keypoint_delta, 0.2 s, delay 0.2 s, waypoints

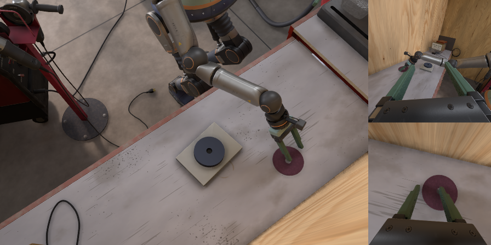R 315 1070 357, 45 78 -44, -71 1 -70, 51. L 333 792 784, -54 7 -84, -82 -28 51, 80. Camera 1095, -5 91 40, 100 6 0

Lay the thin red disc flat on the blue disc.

R501511498501499501502499500 L500500500
